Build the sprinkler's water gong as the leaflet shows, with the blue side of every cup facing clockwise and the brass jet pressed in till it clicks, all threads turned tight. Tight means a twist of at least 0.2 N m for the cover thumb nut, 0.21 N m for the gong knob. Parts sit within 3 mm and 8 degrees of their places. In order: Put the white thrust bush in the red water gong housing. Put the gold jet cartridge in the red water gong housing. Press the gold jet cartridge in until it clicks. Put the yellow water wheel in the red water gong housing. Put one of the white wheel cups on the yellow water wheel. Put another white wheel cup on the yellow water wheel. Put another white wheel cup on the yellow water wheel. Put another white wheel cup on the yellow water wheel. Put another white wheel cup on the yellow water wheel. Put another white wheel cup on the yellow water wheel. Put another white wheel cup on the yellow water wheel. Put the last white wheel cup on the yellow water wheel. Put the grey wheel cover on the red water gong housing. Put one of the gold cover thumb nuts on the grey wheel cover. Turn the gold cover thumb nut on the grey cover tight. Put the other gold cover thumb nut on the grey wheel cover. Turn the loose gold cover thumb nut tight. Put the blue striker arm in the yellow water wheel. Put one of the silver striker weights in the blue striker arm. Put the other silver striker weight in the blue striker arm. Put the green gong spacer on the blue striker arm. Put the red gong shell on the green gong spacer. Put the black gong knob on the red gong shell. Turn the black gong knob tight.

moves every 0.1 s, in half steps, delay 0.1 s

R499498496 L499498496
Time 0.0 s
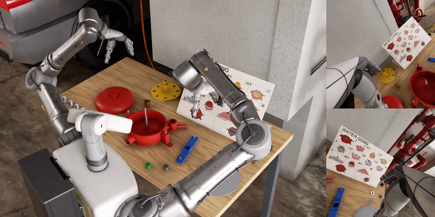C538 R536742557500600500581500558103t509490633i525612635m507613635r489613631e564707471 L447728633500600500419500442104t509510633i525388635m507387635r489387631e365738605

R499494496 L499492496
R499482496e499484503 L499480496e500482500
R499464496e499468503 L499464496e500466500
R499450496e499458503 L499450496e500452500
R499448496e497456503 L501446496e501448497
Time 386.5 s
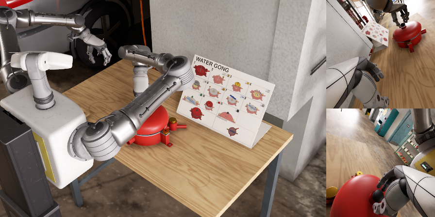C538 R474777607500600500498500400039t514523634i526578635m507579635r489543571e511705560 L412772694500600500402500521049t513482634i525416635m507417635r489457571e323691653

R498498498t500501500i500499500m500499500
Rt501504500i500495500m500496500
Rm500495500
Rt501504500i500495500m500495500
Rt501504500i500495500m500495500
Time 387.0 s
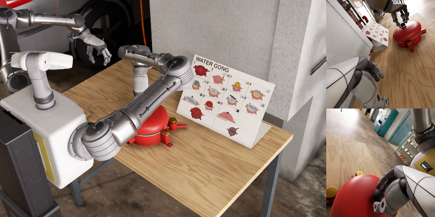C538 R474777607500600499498499400032t515526634i526574636m507575635r489543571e510705561 L412772695500600500402500521049t513482634i525416635m507417635r489457571e323691653

Ri500495500m500495500
Rt501504500i500494500m500495500
Rt501504500i499499500m500501500
Rt500506499i499496499m500497499
Rt501514496i498492497m500492497r500500497
R500498498502502500500t501518494i498489496m500489496
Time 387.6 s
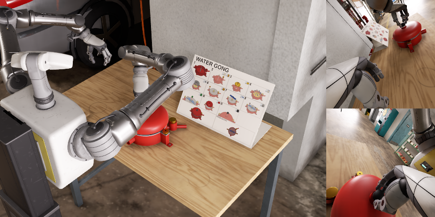C538 R474777607500600500498500400023t515530634i526570636m507571636r489543571e511705561 L412772695500600500402500521049t513482634i525416635m507417635r489457571e323691653

R502498498502536500500t501514496i499491497m500492497r500500497
R502498500500580500500t501514496m499492497r500500497e524504476
R502498500500604502500t501516495i498490497m499490496r500500497e535496461
R504498498500610502500t501518494i498489496m499489495r500500497
R504498498500612500500t501519494i498488496r500501497e548488433
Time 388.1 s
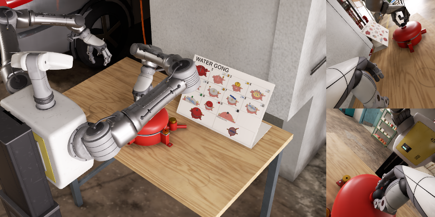C538 R474777607500600500442500418021t516532634i526569635m506570635r489543566e516704555 L412772694500600500402500521049t513482634i525416635m507417635r489457571e323691653

R502498498500612500500t501519494r500501497e545476426
R502496498502610502500t501519494r500501497
R504496496502610502500t501519494m500489496r500501498e533456417
R502498496502610502500t501519494
R502498498502610500500t501518494r500502499e491410441
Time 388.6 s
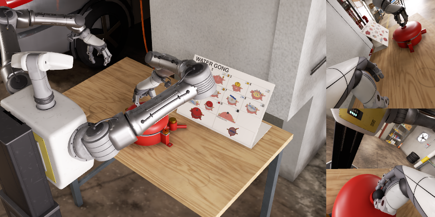C538 R474778607501600499400501508021t516533633i527569635m506570635r489545561e527696535 L412772694500600500402500521049t513482634i525416635m507417635r489457571e323691653

R500498498502604500500t501519494e451376472
R498498496502594502500t500519494
R494500497502590502500t501519494
R494498499500596500500t501520494
R500494498500590498500t501521493i498492498m500491497e268406601
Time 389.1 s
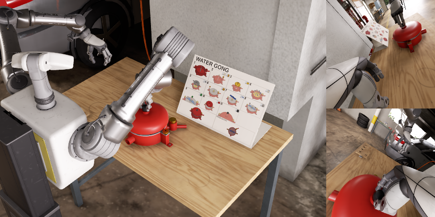C538 R473778607498600499446500584020t515531634i526567635m507568634r489547560e506661534 L413772694500600500402500521049t513482634i525416635m507417635r489457571e323692653

R504494498501554494500t501522493
Rt501522493
Rt501522493
Rt501521493i498490497
R502496500500498500500t500513496i499493498m499493497
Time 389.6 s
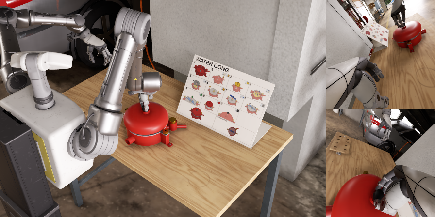C538 R474778607500600500477500597021t515532634i526568636m507569635r489547560e474648547 L412771694500600500402500521049t513482634i525416635m507417635r489457571e323691653

R502496500500496500500t500503499i500498499m500498499
R502496498500488500500t500499500i499500500m501500500
R500498498500476500500i499501500m500501500
R500498498500460500500t500499500
R500500496500442500500i500501500m500501500
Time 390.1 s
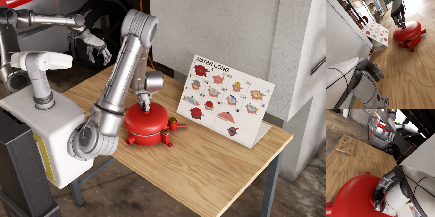C538 R474777607500600500465500594025t515529634i526570636m507571636r489547560e480649544 L412772695500600500402500521049t513482634i525416635m507417635r489457571e323691653

R499502494500428502500t500498500i500504500m500504500e705614413
R504500496500424500500t499494500i500509500m500507500r500498504e713670410
R510496497502422500500t499493500i500507500r500499506e667688437
R512496499502420500500t499495500r500499506e603664479
R504496498500410502500t500499500r500499506e550632524
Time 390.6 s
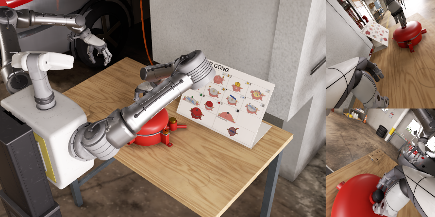C538 R474778607501600500414501552039t514522634i526578636m507577636r489545565e523679527 L413771694500600500402500521049t513482634i525416635m507417635r489457571e323691653

R498498500500400502500t500502500r500498505e515602555
R498498500498396502500
R500500498498396502500e474560585
R500500498498396502500
R498498496498394500500e451530585
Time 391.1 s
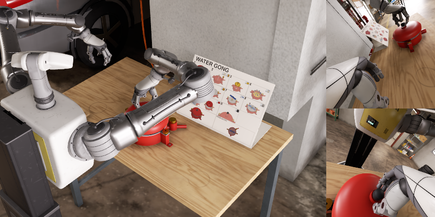C538 R475777607500600501407501463038t514523634i526578636m507578636r489543571e527703539 L412772695500600500402500521049t513482634i525416635m507417635r489457571e323691653

R496498496498396500500e445514579
R496498498498396498500e442502572
R498498496500396498500e449498559
R497498494500400498500e452482547
R499498492498434500500e463478531
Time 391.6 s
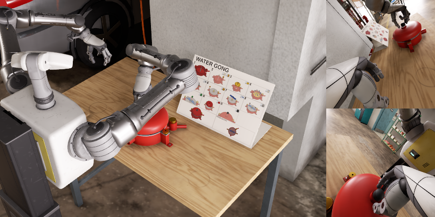C538 R474777608500600501477501403038t514523634i526578636m507578636r489543571e514706557 L412772695500600500402500521049t513482634i525416635m507417635r489457571e323691652

R499496494498472500500
hold
hold
hold
hold
Rt500503500i500496500m500496500
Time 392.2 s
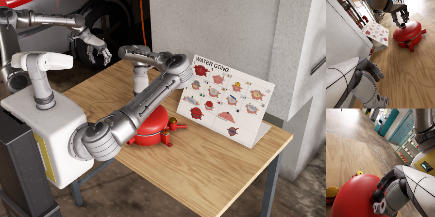C538 R474777607500600500498500400038t514523634i526578636m507578636r489543571e510702561 L412772695500600500402500521049t513482634i525416635m507417635r489457571e323692653

Rt501505500i500494500m500494500
Ri500494500m500494500
Rt501504500i500494500m500494500
Rt501504501i500494500m500494500
Rt501504500i500498499m500500499
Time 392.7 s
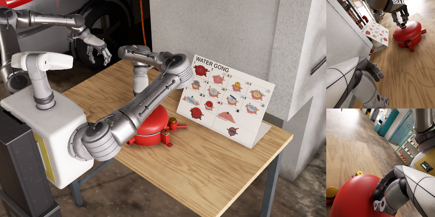C538 R474777607500600500498500400026t515529634i526571636m507571636r489543571e510702561 L412772695500600500402500521049t513482634i525416635m507417635r489457571e323692653

Rt500502499i499496499m500497498
Rt501511497i499493498m500493497r500501498
Rt502518494i498488497m499488496r500500497
Rt502520494i498487496m499488496r500500497
R502498498500522500500t502521493r500500497
R502498500500564500500t501521493r500500497e515502487
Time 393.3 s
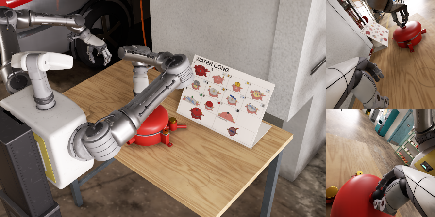C538 R474777607500600500498500400022t515531634i526569636m506569635r489543568e510702561 L412772695500600500402500521049t513482634i525416635m507417635r489457571e323692653

R502498502500596500500t501521493r500500497
R504498500502608500500t501520494m500488495r500501497e540492454
R504498498502610500500t501519494i498487496r500501497
R504498498500612500500t501519494r500501497e548482429
R504498498500612502500t501519494e543472422
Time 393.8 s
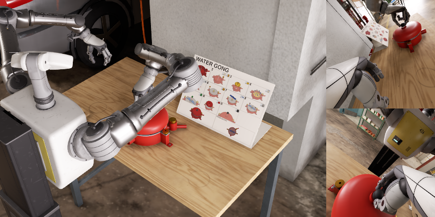C538 R474777607501600500425501433021t516532634i526569636m507570635r489545563e519700550 L412771694500600500402500521049t513482634i525416635m507417635r489457571e323691653

R504498496502610502500t501519494r500501498e543476416
R504498496502610500500t501519494
R504498496502610500500t501519494r499502499
R502500496502606500500t501519494e474398454
R500500496504598502500t501519494
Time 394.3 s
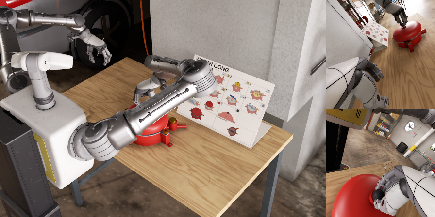C538 R474778607501600499405501530021t516532634i527569636m507569635r489546560e527689530 L412771694500600500402500521049t513482634i525416635m507417635r489457571e323691653

R496500496502592502500t501520494
R493500495500594502500t501520493m500489496
R498498496500598498500t501522493i497490497m500491497e243376613
R502494496501570494500t502522493i498491497m500490496
R502494496501528494500t502522493
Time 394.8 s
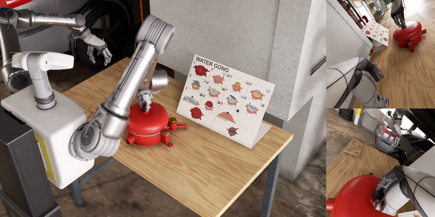C538 R473778607497600499465500594020t515530634i526566635m507568635r488547560e485651543 L412772695500600500402500521049t513482634i525416635m507417635r489457571e323691653

R504496496500506498500t502522493
R504496496t502522493
Rt501518495i498491497m499491497
R500496498500496498500t500507499i499496499m500496499
R502496498500492498500t500499500i500499500m500499500
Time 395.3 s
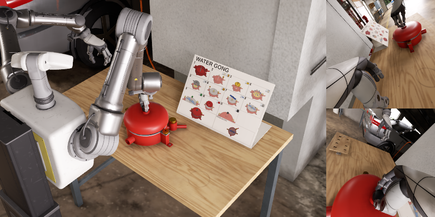C538 R474778607499600500477500597021t515531634i527567635m507568635r488547560e474649546 L412772694500600500402500521049t513482634i525416635m507417635r489457571e323691653

R502496496500482500500i500501500m500501500
R500498496500468500500t500500499
R500500496500450502500t500500499i500501500m500501500
R497500494500434502500t500498500i500502500m501502500
R504500496500426500500t499495500i500507500m501507499r500499502e713648408
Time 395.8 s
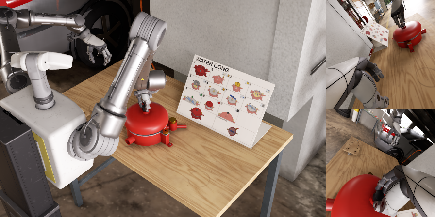C538 R473778607500600500454500589026t515527634i527569635m507570636r488547560e491653540 L412772695500600500402500521049t513482634i525416635m507417635r489457571e323691653

R510498497502426500500t499493501i499508500m500507500r500499505e684682425
R512494497502426502500t499495500i499506500r500499506e623672461
R504496498500418502500t500499500r500499506e567642506
R496498498498408502500t500502500m500501500r501499505
R494498501498400502500r501498504e500588568
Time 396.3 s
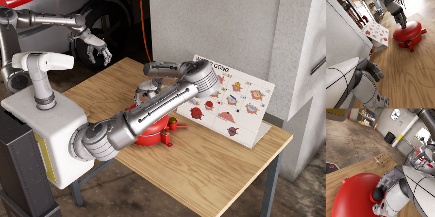C538 R475777607501600500407501536040t514521634i526578636m507577636r488546567e528690527 L412772694500600500402500521049t513482634i525416635m507417635r489457571e323692653

R496498500498396502500e478562584
R496500498498396502500r500499502
R496500498498396500500e456536586
R494498499498396500500e447522583
R492498499498396500500e441504578
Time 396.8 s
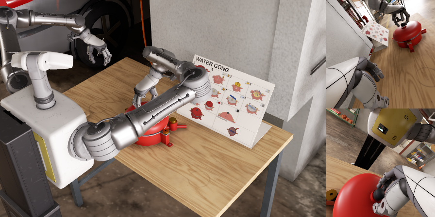C538 R475778607500600501416501445038t514523634i526578635m507578635r489543571e524706545 L412772695500600500402500521049t513482634i525416635m507417635r489457571e323691653

R494498497498396498500e444500567
R493498495500396498500e449492555
R493498495500414498500e453474540
R495498494498456498500
hold
